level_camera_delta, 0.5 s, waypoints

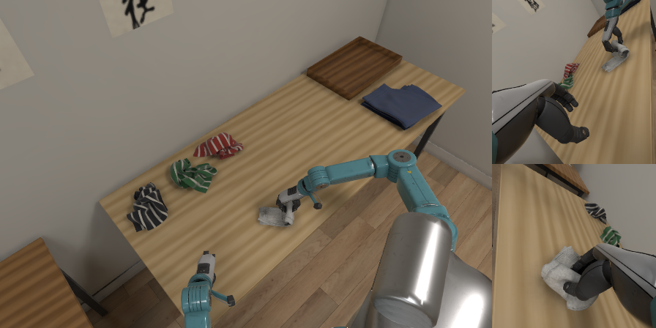R 150 1164 705, 9 100 -1, -99 9 14, 10, tips 15 34 123, 20 58 125, 4 61 125. L -130 1052 407, 0 99 17, 4 17 -98, 46, tips 15 -17 124, 21 -77 125, 4 -77 125. Base. Camera 1223, -1 78 63, 100 2 0

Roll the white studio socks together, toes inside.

R482493500496498463499t500499501i500498500m500499500 L500500500500500500499t500500500i500500500m500500500 B500500500
